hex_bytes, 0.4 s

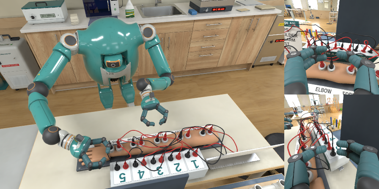R -141 621 332, 93 25 -26, -27 0 -96, 22, tips 0 -20 129, 12 19 130, -12 19 130. L 61 609 476, 27 24 -93, -96 1 -28, 21, tips 0 20 130, 12 -19 131, -12 -19 130. Base. Camera 780, -1 67 74, 100 1 0

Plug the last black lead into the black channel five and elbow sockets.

A1D51059283B59B6D5D348008008008008008008008008009977684FC67F5C7B15C0180086780080079B7F480079B801800800800
